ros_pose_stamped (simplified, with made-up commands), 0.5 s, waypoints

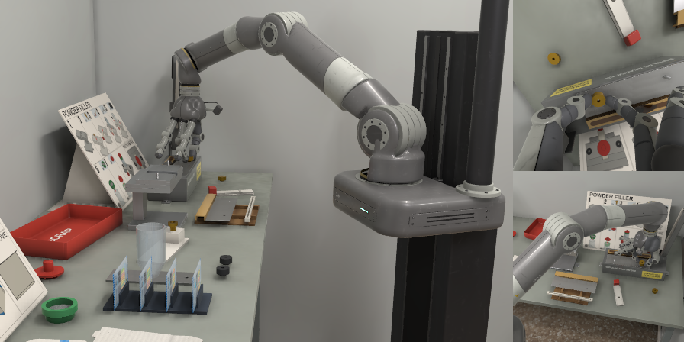R 362 -645 98, 3 4 -100, 67 74 5, 22, tips 0 -23 176, 30 123 159, 0 22 178, -30 124 157. Base. Camera 819 1273 493, -32 -92 -22, -94 33 2
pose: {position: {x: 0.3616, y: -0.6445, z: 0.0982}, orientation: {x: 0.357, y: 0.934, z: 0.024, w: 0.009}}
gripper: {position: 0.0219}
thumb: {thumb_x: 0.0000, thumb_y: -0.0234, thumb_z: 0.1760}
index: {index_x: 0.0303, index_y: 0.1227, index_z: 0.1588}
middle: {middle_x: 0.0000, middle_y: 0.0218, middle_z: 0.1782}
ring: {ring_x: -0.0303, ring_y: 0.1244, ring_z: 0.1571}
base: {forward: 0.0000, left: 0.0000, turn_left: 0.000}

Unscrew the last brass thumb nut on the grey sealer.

pose: {position: {x: 0.3619, y: -0.6444, z: 0.1005}, orientation: {x: 0.254, y: 0.967, z: 0.025, w: 0.007}}
gripper: {position: 0.0334}
thumb: {thumb_x: 0.0000, thumb_y: -0.0290, thumb_z: 0.1749}
index: {index_x: 0.0303, index_y: 0.1258, index_z: 0.1558}
middle: {middle_x: 0.0000, middle_y: 0.0269, middle_z: 0.1778}
ring: {ring_x: -0.0303, ring_y: 0.1244, ring_z: 0.1573}
base: {forward: -0.0001, left: 0.0000, turn_left: 0.000}
